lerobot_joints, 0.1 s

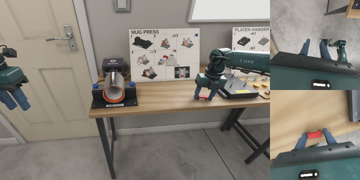R joints 105 45 -123 64 -70 75 26, 566 -384 14, 1 1 -100, -21 -98 -1, 57. L joints 98 64 -79 105 98 -106 -147, 429 319 147, 1 0 -100, -16 -99 0, 34. Torso joints 267. Base. Head -5 36. Camera 116 -8 410, 81 -7 -59, -9 -100 0
{"right_j1.pos": 104.9, "right_j2.pos": 45.0, "right_j3.pos": -122.5, "right_j4.pos": 64.2, "right_j5.pos": -70.0, "right_j6.pos": 74.9, "right_j7.pos": 25.7, "right_grip.pos": 52, "left_j1.pos": 98.1, "left_j2.pos": 63.8, "left_j3.pos": -79.2, "left_j4.pos": 104.6, "left_j5.pos": 98.2, "left_j6.pos": -106.1, "left_j7.pos": -147.0, "left_grip.pos": 31, "t1.pos": 266.7, "forward.pos": 0.0, "left.pos": 0.0, "turn_left.pos": 0.0, "pan.pos": -5.1, "tilt.pos": 36.1}

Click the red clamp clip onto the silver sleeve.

{"right_j1.pos": 104.7, "right_j2.pos": 44.6, "right_j3.pos": -122.5, "right_j4.pos": 63.5, "right_j5.pos": -69.7, "right_j6.pos": 75.4, "right_j7.pos": 25.9, "right_grip.pos": 15, "left_j1.pos": 98.1, "left_j2.pos": 63.8, "left_j3.pos": -79.2, "left_j4.pos": 104.6, "left_j5.pos": 98.2, "left_j6.pos": -106.1, "left_j7.pos": -147.1, "left_grip.pos": 31, "t1.pos": 266.7, "forward.pos": 0.1, "left.pos": 0.0, "turn_left.pos": 0.0, "pan.pos": -5.1, "tilt.pos": 36.1}
